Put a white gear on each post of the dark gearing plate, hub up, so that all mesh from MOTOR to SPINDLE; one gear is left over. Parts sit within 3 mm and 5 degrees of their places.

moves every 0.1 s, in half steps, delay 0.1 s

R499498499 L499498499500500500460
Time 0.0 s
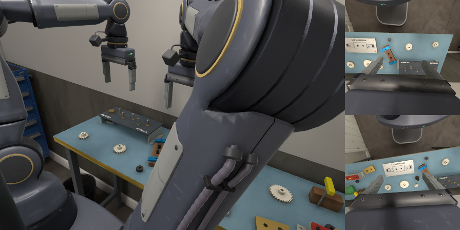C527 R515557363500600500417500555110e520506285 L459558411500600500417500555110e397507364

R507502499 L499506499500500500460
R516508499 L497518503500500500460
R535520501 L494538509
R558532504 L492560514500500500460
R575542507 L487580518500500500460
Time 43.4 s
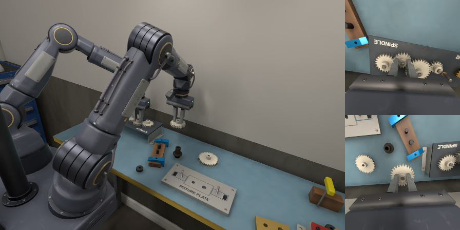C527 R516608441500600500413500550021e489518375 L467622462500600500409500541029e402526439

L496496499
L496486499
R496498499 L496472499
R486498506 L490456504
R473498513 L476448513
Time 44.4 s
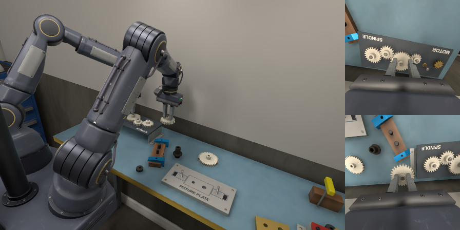C527 R499608451500600499413500550021e482518382 L451612471501600500409501541030e385519439

R401498554501504501500 L405498553
R403498553501504501500 L407498551
R401498554501504501500 L405498553
R401500554500504500500 L404500551
R403500553500504500500 L407498551
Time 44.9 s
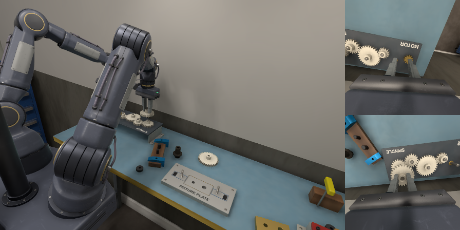C527 R473608466500600500415500553021e471521394 L425612486501600499409501541030e370516441

R401500554501504501500 L405498553501500501500
R403498553501504501500 L407498551
R411498550 L412498548
R415500546501502499500 L417498547
R429504537 L428498538
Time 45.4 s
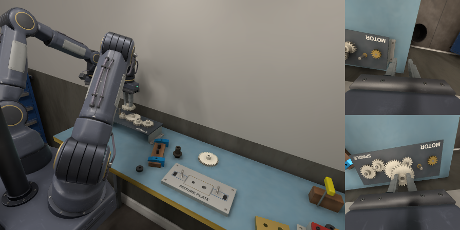C527 R448608481500600500417500555021e457529407 L400612500500600500409500541030e360517442

R448508527500502500500 L444498528
R472512514 L465496518
R490516504 L479498510
R499512499 L492498503
hold
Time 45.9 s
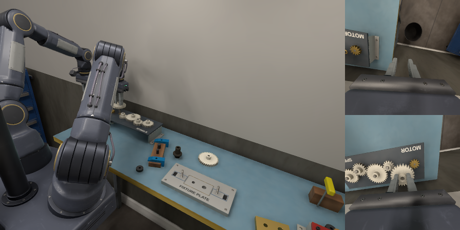C527 R438612486500600500417501556021e452534411 L389612506500600500409500541030e357518443

hold
hold
R501498499
hold
L504496496
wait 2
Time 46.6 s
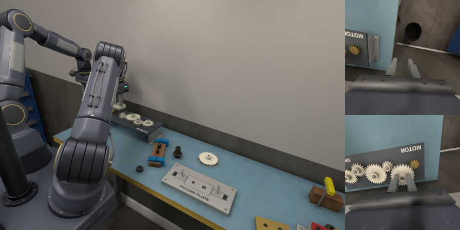C527 R438612486500600500417500556021e452535411 L389611506500600500409500541030e357518443

hold
R501500496
R501504496
R503506497
R503508497
R501508496
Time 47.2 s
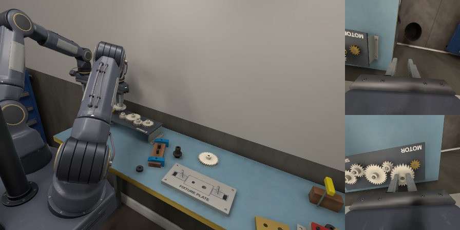C527 R438614486500600500417500556021e452535411 L389611506500600500409500541030e357518443

R500508497
R500510497
R500510497
R500510497501500501500
R500508497
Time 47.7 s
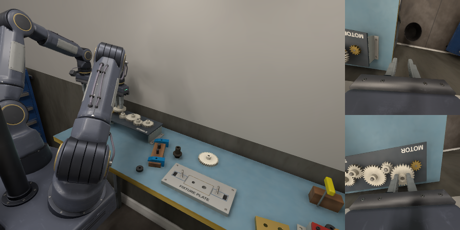C527 R438617486500600500417500556021e452535412 L389611506500600500409500541030e357518443

R500508497
R500508497
R500510497
R500508497
R500508497
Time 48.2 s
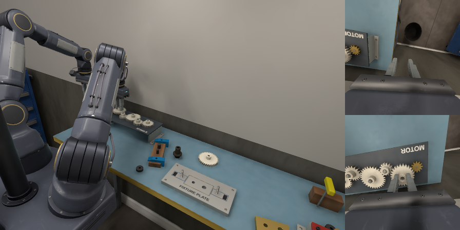C527 R438619486500600500417500556021e452536412 L389611506500600500409500541030e357518443

R500508497
R500510497
R500508497
R500506497
hold
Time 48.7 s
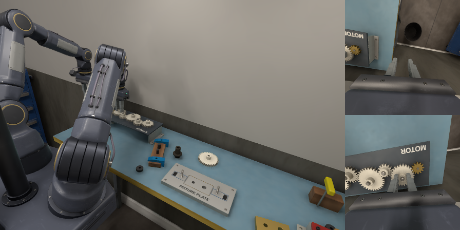C527 R438622486500600500417500556021e452537413 L389611506500600500409500541030e357518443

hold
R500498497
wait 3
R500498497500500500510
R500498497500500500509
hold
hold
R503496497
